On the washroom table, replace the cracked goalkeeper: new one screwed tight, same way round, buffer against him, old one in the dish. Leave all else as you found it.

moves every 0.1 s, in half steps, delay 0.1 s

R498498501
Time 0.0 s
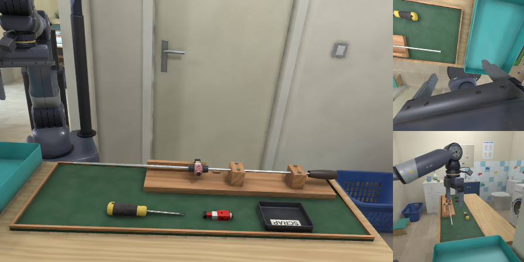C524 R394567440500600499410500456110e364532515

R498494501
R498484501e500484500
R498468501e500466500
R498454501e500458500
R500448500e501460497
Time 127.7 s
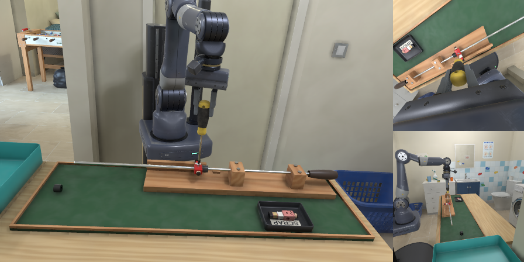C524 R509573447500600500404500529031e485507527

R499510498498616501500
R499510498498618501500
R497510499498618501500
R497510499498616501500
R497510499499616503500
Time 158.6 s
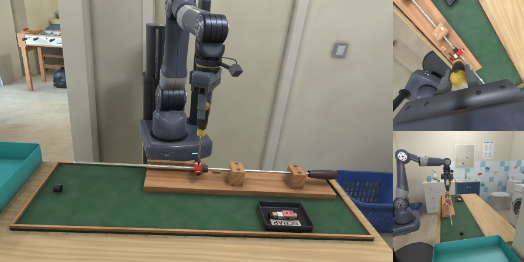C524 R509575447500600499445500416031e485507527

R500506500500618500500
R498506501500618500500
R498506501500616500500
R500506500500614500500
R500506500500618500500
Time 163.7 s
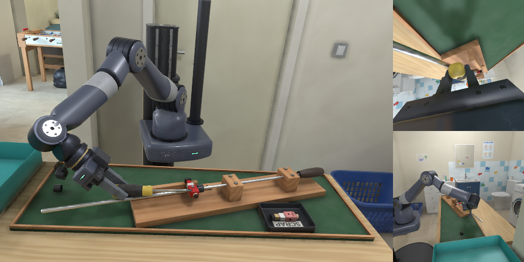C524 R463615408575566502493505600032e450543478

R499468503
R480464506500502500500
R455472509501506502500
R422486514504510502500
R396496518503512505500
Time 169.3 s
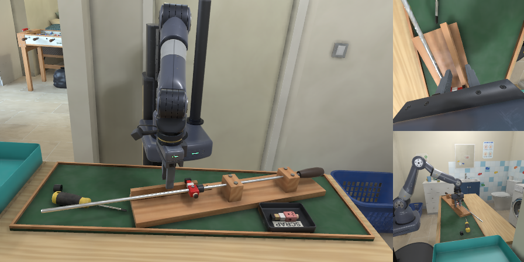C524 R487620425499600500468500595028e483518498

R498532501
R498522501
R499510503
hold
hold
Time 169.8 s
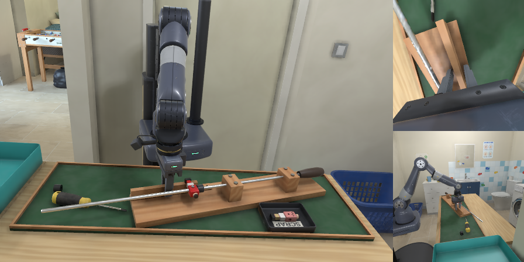C524 R487625425499600500468500595028e483520495

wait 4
R498500501500500500472
hold
hold
hold
R500498500
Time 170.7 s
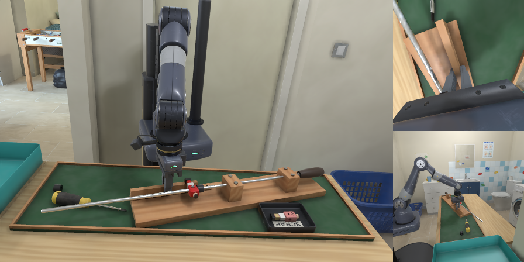C524 R487625425499600499468500595013e483520495

hold
R501498504500502500500
R502498513500504500500
R504498527502506499500
R506498537502510499500
R508498540502510499500
R509498542500510500500
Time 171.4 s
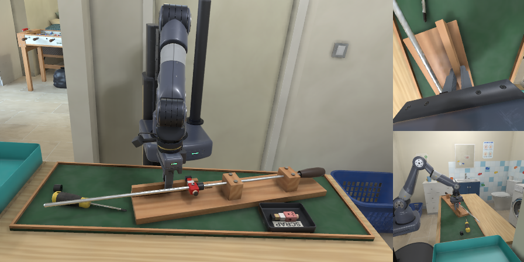C524 R488625431500600499472501596013e483517500

R510498544502512499500
R509498542502512499500
R508498543502510499500
R506498542503510501500
R508498540503510501500
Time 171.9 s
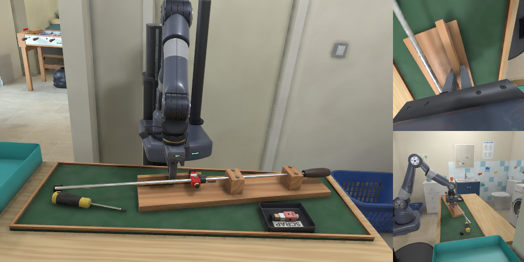C524 R490625441500600499481501598013e483513507

R508498540502510499500
R508496540502510499500
R508496540501512502500
R508496540501510502500
R507496539500510500500
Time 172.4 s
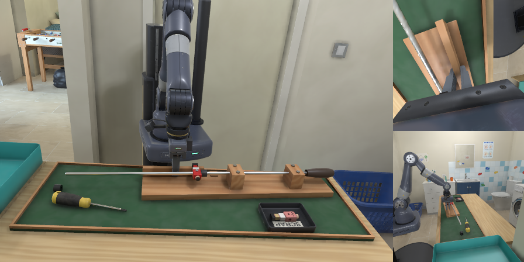C524 R492625452500600499490501599013e484510515

R506496534502510499500
R506496523
R503496512502504499500
hold
R501496502
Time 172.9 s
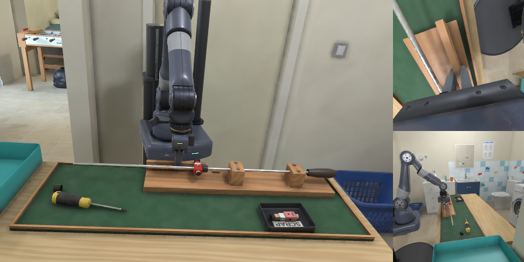C524 R493625458500600499495501600013e484509519

hold
hold
hold
R501496502500502500515
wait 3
R497494499
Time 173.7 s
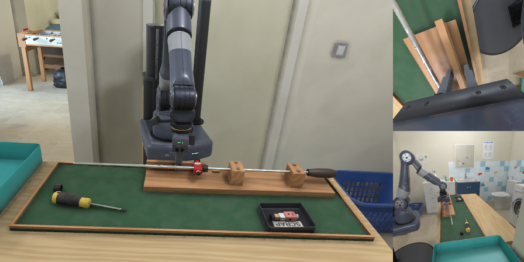C524 R493625458500600499496501600028e484509519

R498482501
R500468500
R500454500
R500454500
R498466501
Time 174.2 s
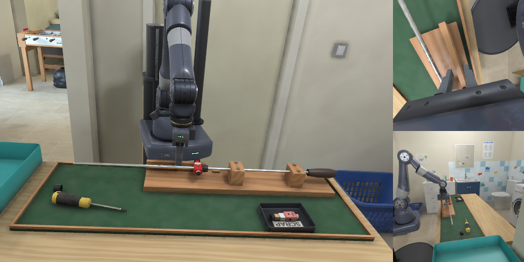C524 R493617458500600499496501600028e483507525

R499482498
hold
hold
hold
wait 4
R494486499502500499526
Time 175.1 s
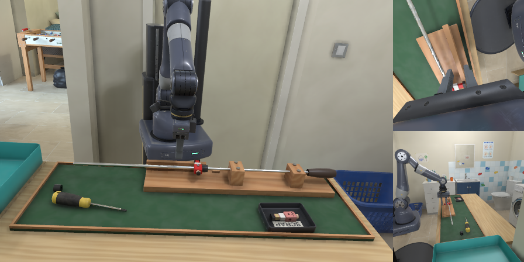C524 R493614458500600499496501600028e483507526

R487474495501500497500
R465476480499502488500
R442486464499502481500
R419496451499504474500
R406500443497506471500
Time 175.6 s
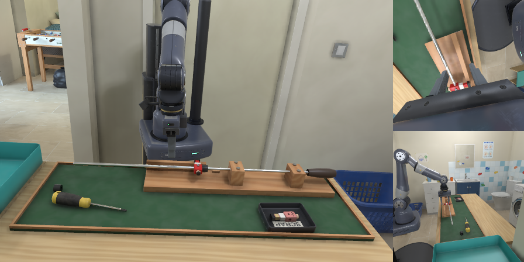C524 R486609454508600499497501600054e480507526

R397500437499506470500
R397500437499506470500
R398508439499506470500
R400516442499506470500
R403526443499504470500
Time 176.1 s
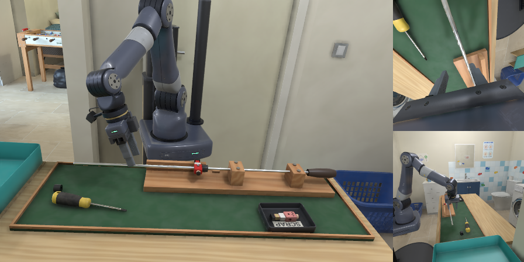C524 R456610436538592497503502600054e460517504

R403532443499504470500
R403534443500506471500
R406534443500506471500
R416530448499504474500
R429526456500502478500
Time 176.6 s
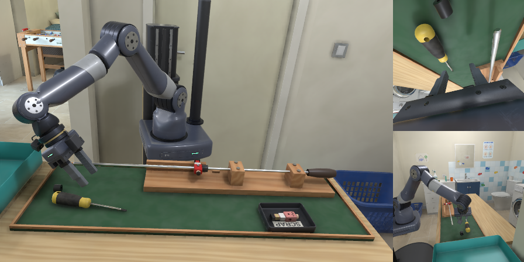C524 R429619421563578494508501600054e435543486

R451516470500502486500
R470510484499502491500
R487502492499502496500
hold
hold
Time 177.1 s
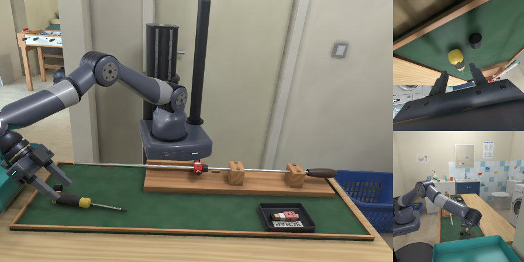C524 R419623415570571494509500600054e428556482

R501498502
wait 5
R503498501
hold
hold
hold
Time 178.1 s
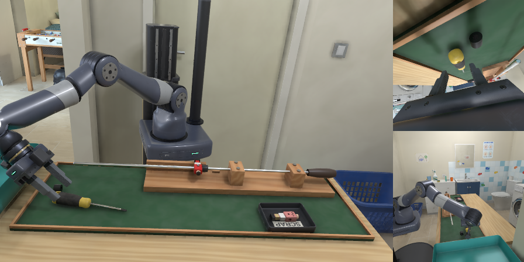C524 R420622415570571493509500600054e428556482

R505508504
R506520505500502500500
R506530505
R503532505
R503528505
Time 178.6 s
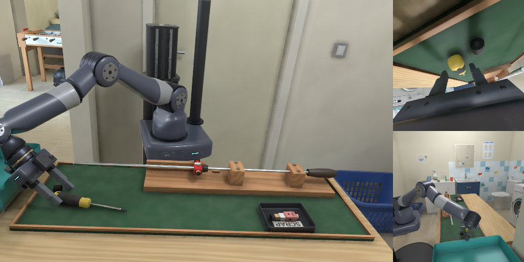C524 R420627415570571493510500599054e428556482

R501520502
R501510502
R501502502
hold
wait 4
R501498502500502500496
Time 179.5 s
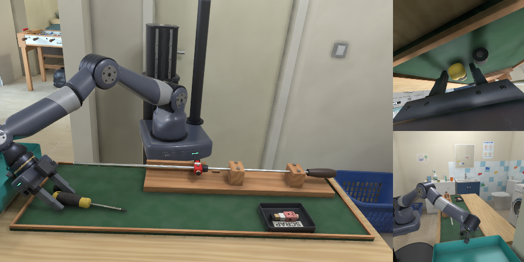C524 R421631416570571493510500599054e428558481

hold
hold
R501498502500500500496
hold
R501498502500500500496
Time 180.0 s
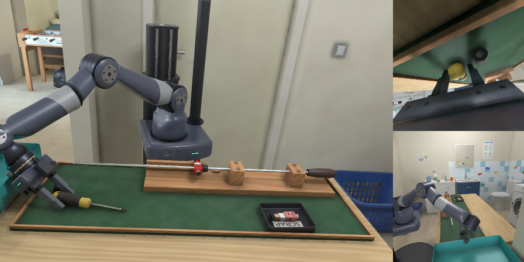C524 R421631416570571492511500599046e428557481

hold
R500498500498500501496
hold
R501500502500500500496
hold
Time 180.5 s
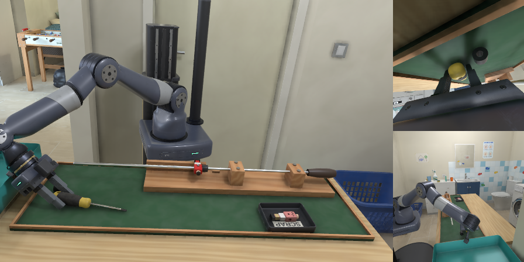C524 R421631416570571492511500599034e428557481

R501498502500500500496
hold
hold
R501488502500500500506
R501472502
R504450499495494503500
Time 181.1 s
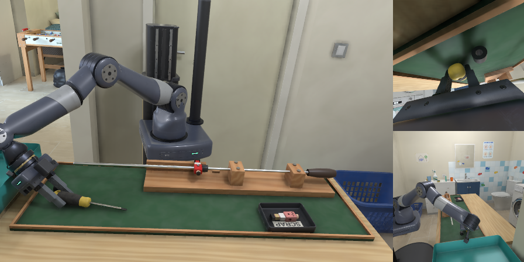C524 R421629416570571492511500599033e428556482

R511434495488486508500
R525428488478474517500
R545436481468458527500
R566442477460444534500
R579442478461438536500
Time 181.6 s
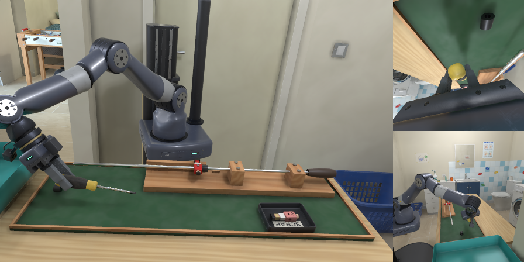C524 R430612411557582494478522595033e440542484

R590442483466438535500
R594448489472440534500
R599454493477440530500
R601460496482444527500
R606466503485444527500
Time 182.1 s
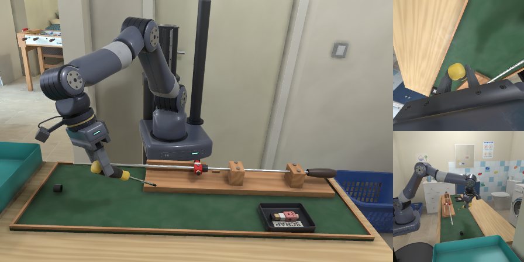C524 R453600408533594497428527563033e458529487

R608472509488444525500
R606478513491446523500
R609484515494446523500
R599490522496452522500
R590494529498458518500
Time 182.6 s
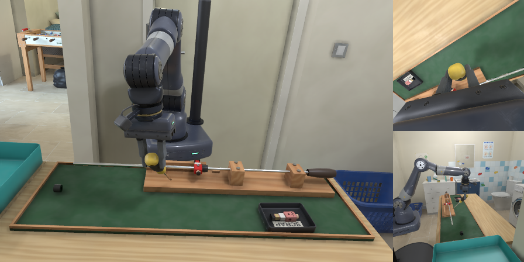C524 R485594411508600499401508512033e480521494

R567496542500468514500
R534494554500482507500
R512486564499492503500
R500474570
R494468569
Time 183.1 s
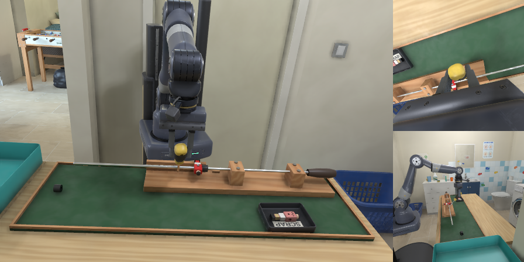C524 R495592423500600499400500495033e485515503

R493466568
R495472564
R496476565
R497482556
R496488541502500499506
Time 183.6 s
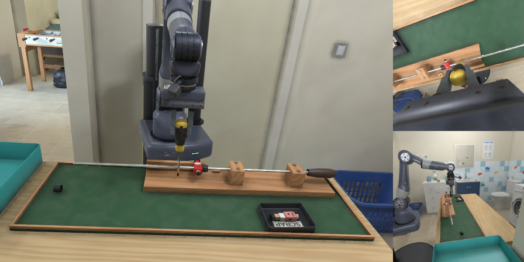C524 R494585442500600499400500495032e482507524

R498494526503500501500
hold
hold
hold
hold
